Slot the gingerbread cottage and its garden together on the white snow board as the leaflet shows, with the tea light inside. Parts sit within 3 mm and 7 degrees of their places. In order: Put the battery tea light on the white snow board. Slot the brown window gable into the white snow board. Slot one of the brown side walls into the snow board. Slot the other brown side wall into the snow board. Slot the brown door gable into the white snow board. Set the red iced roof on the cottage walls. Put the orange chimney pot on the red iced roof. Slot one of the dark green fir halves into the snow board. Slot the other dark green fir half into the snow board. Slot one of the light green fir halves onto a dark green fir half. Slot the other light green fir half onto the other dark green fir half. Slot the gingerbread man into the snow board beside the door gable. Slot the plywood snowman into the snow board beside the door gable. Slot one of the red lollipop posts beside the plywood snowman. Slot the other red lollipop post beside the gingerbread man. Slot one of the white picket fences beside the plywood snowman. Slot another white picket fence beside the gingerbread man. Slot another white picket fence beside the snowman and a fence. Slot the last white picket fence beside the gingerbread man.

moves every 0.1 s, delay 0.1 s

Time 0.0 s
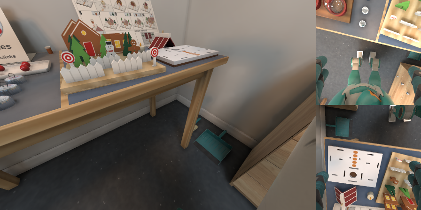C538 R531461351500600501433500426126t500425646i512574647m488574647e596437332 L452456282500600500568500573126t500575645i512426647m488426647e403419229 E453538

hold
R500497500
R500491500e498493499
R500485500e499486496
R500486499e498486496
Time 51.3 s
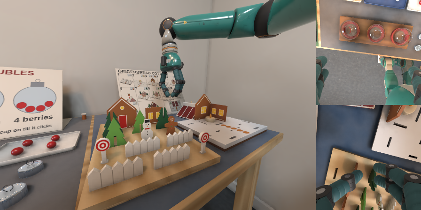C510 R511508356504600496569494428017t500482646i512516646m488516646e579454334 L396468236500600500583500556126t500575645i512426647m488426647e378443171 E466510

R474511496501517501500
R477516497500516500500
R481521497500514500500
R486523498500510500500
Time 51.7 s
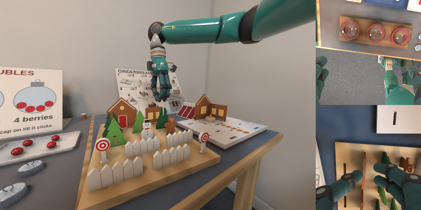C510 R500513355503600496549495413017t500482646i512516646m488516646e570457337 L396468236500600500583500556126t500575645i512426647m488426647e378443171 E466510

R492523499500505500500
R497519500500502500500
R499514500
R500508500
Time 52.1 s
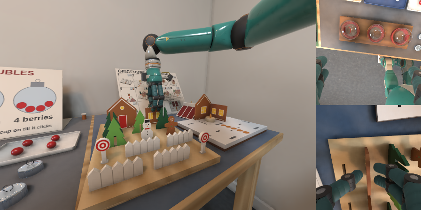C510 R496522354503600495540495408017t500482646i512516646m488516646e567461339 L396468236500600500583500556126t500575645i512426647m488426647e378443171 E466510

R500503499500500501500
hold
R500500500
hold
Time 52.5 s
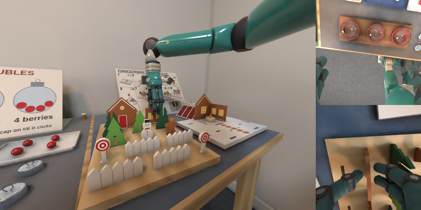C510 R496524354502600495540495408017t500482646i512516646m488516646e567462339 L396468236500600500583500556126t500575645i512426647m488426647e378443171 E466510

Rt500505500i500495500m500496500
hold
Rt500505500m500496500
Rt500505500i500495500m500495500
Rt500505500i500495500
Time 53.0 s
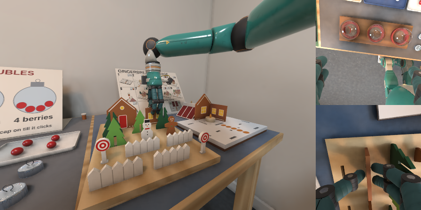C510 R496524354502600495540495408008t500487646i512512646m488513646e567462339 L396468236500600500583500556126t500575645i512426647m488426647e378443171 E466510

Rt500505500i500495500m500495500
Rt500500499i500500499m500498500
Rt500511494i500492496m500492496
Rt500521488i500484492m500485492
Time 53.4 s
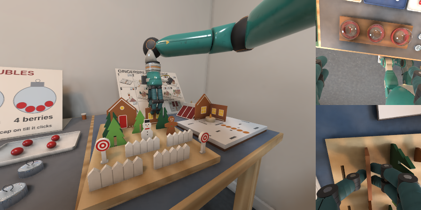C510 R496524354502600495540495408003t500489646i512510647m488510647e567462339 L396468236500600500583500556126t500575645i512426647m488426647e378443171 E466510

Rt500528483i500478489m500479489
R500497500
R500493500
R500488500e500493500
